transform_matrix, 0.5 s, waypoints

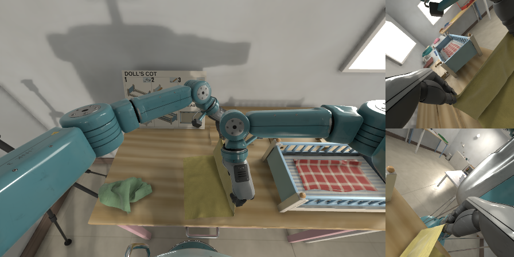R 276 -126 956, 0 1 -100, -99 -14 0, 0, tips 16 42 125, 21 51 126, 6 46 125. L 498 -116 955, 0 0 -100, -1 100 0, 0, tips 15 -45 125, 22 -52 126, 5 -48 126. Base. Head 0 49. Camera 127 0 1419, 66 0 -75, 0 -100 0
right matrix: 0.136 -0.991 0.000 0.276 -0.991 -0.136 0.006 -0.126 -0.006 -0.001 -1.000 0.956; gripper: 0.000; thumb: 0.016 0.042 0.125; index: 0.021 0.051 0.126; middle: 0.006 0.046 0.125
left matrix: -1.000 -0.006 -0.001 0.498 -0.006 1.000 0.000 -0.116 0.001 0.000 -1.000 0.955; gripper: 0.000; thumb: 0.015 -0.045 0.125; index: 0.022 -0.052 0.126; middle: 0.005 -0.048 0.126
base: 0.000 0.000 0.000
head: -0.001 0.849

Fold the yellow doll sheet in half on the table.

right matrix: 0.138 -0.990 -0.002 0.278 -0.990 -0.138 0.001 -0.169 -0.001 0.002 -1.000 0.946; gripper: 0.001; thumb: 0.018 0.072 0.110; index: 0.019 0.030 0.116; middle: 0.005 0.037 0.119
left matrix: -1.000 -0.007 0.004 0.500 -0.007 1.000 -0.001 -0.159 -0.004 -0.001 -1.000 0.946; thumb: 0.020 -0.084 0.104; index: 0.018 -0.024 0.112; middle: 0.006 -0.034 0.117
